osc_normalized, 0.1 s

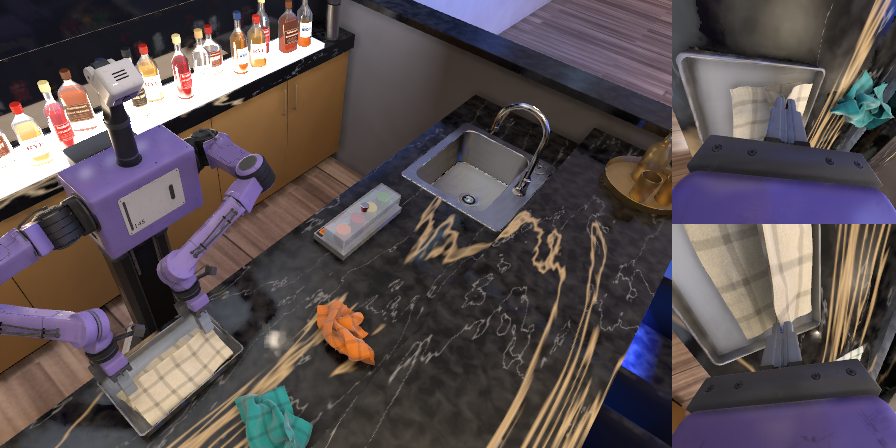R 478 -351 82, 40 0 -92, 92 0 40, 3. L 480 -113 83, 40 0 -92, 92 -1 40, 3. Base. Camera 1121 -455 1261, -40 55 -73, 75 65 8

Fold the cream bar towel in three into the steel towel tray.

[-0.017, 0.000, -0.011, -0.002, -0.012, 0.001, 1.00, -0.015, 0.002, -0.014, -0.002, -0.011, 0.000, 0.89, 0.000, 0.000, 0.000]
